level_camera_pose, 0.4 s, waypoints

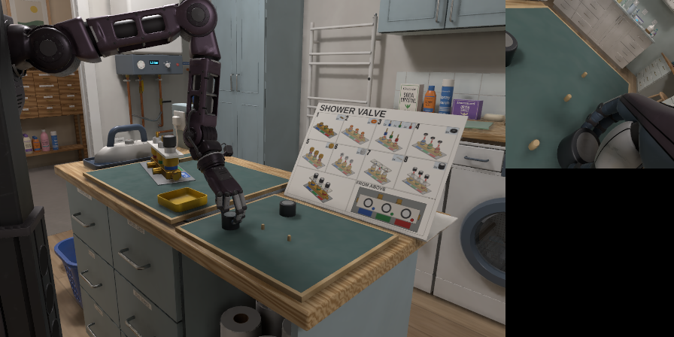R -51 340 817, 0 100 0, 65 0 -76, 35, tips 13 15 104, 21 62 105, 5 62 105, -8 33 49, -18 33 44. Base. Camera 372, 0 27 96, 100 0 0
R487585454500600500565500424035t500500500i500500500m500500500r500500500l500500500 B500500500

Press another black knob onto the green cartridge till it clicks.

R487583455500600500565500424021t502525493i498488497m499488496r500501498l500501499
